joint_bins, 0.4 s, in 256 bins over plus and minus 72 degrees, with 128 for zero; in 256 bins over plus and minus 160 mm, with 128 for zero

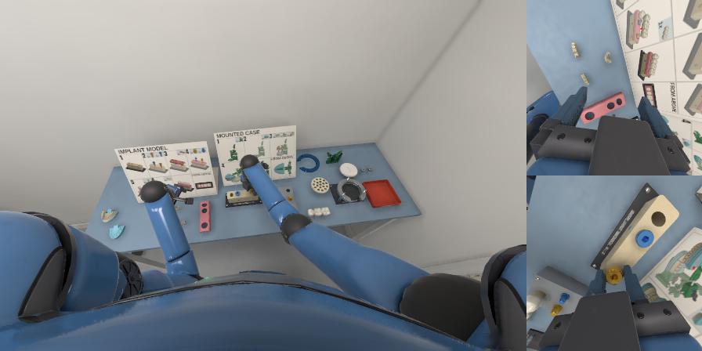R joints -34 33 59 0 -92 -113, 535 89 932, 0 0 -100, 54 84 0, 35. L joints 30 -4 122 0 -99 45, 416 407 1011, 30 17 -94, 93 -29 24, 94. Torso joints 803. Base. Camera 101 5 1717, 56 4 -83, 6 -100 0

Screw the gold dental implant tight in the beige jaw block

128 128 128 128 128 71 95 128 128 128 128 128 128 255 128 128 128 128
